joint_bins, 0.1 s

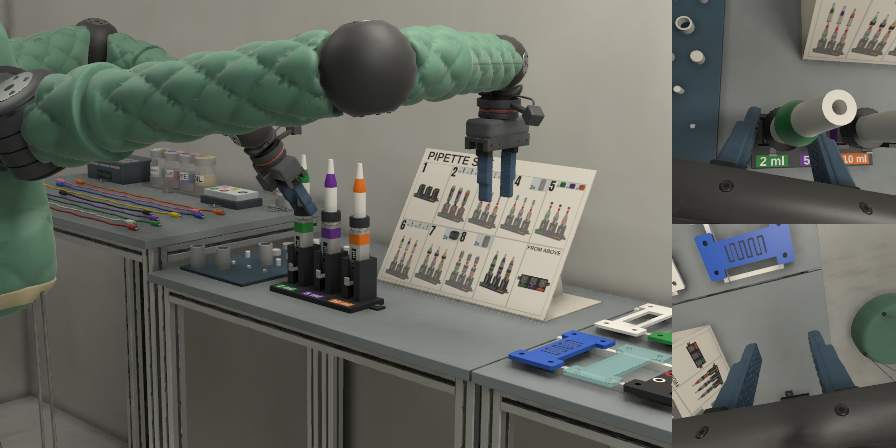R joints 123 70 -122 101 -80 87 -67, 731 -547 273, 0 0 -100, -100 -7 0, 46. L joints 100 29 -108 117 55 -71 -89, 749 -25 171, 57 -7 -82, -12 -99 0, 44. Torso joints 707. Camera -619 -1731 591, 64 74 -20, 76 -65 0

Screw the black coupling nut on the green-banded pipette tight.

128 128 128 128 128 128 128 106 126 121 130 123 134 109 154 103 128
